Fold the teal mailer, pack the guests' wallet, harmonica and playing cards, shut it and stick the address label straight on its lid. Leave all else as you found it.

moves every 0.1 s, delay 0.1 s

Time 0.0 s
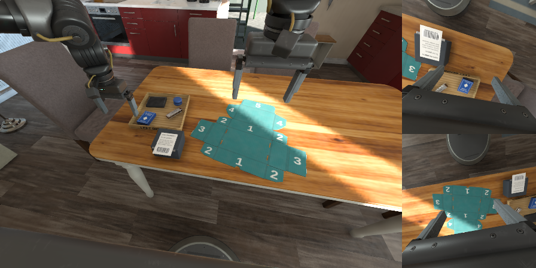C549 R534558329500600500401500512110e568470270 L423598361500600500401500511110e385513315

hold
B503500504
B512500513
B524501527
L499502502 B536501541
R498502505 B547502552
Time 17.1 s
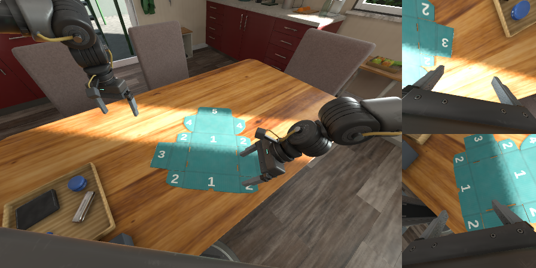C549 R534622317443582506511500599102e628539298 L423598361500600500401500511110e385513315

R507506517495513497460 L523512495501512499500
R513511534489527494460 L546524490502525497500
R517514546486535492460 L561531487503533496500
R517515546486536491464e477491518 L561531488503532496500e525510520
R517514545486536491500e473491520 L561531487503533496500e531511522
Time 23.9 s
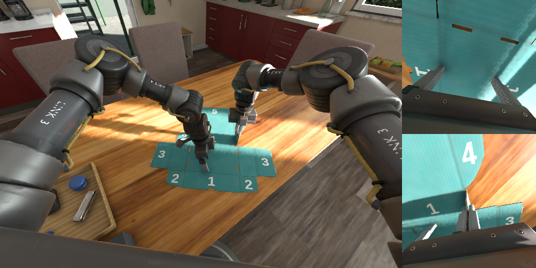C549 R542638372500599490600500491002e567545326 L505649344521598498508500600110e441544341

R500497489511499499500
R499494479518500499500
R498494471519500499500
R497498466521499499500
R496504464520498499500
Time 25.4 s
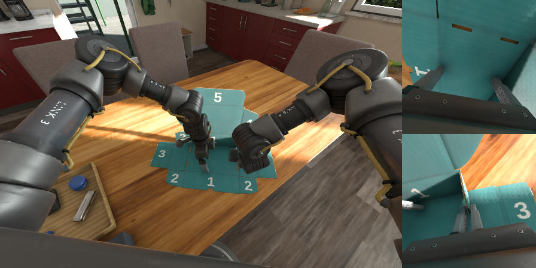C549 R540644348506579561600499492024e575545325 L505649344521598498510500600110e441544340

R511472470488500503500 L498498497
R521485461479499504500 L498486489499499500500
R525496454472499506500 L498483470497499501500
R522503450470498507500e563497478 L497489452496500501500
R513511450470498507500e550506482 L495498440495500501500
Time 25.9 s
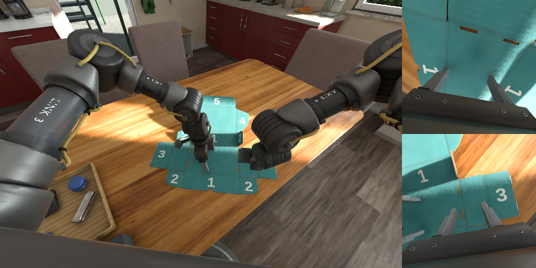C549 R546635332501591542600502492056e591535319 L505645338521598497509501600088e439541339

R504519455471498507500e535516488 L494505445495500500500
R499526467478499505500 L496516465
R499527480486500504500 L498525485
R500519490494500502500 L500520498
R500509497
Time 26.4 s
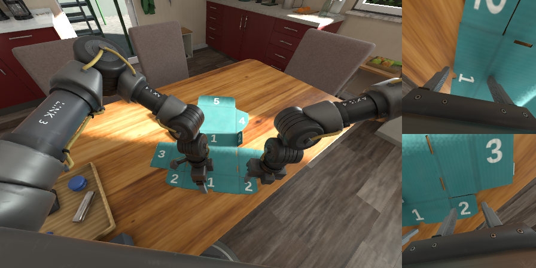C549 R549645314491600502599509492056e607544315 L503648318521598493509506599087e441545340

R500503501499500500500
hold
hold
hold
R498506500500501500500
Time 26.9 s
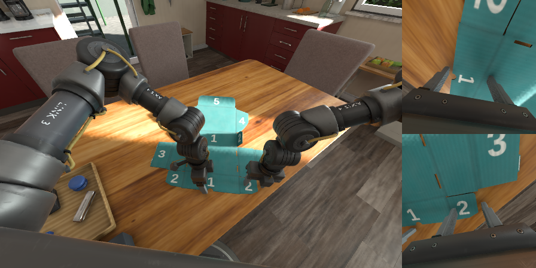C549 R549646314491600501599509492056e607544316 L503648319521598495509503600087e442545341

R495512498500502500500
R492511499
R491505501
R492500502 L500512499
R496497502
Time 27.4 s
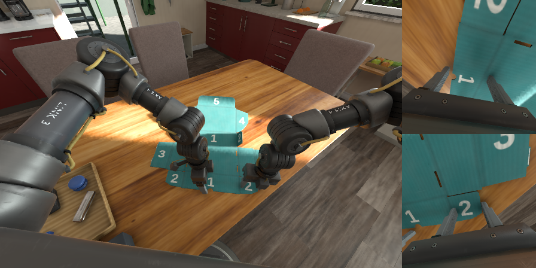C549 R546649313492600501599508490057e604547317 L503648319520598496509503600087e442545341

R495489502
R494482502
R491478502
R491481502500500502497
R501493501500500508500
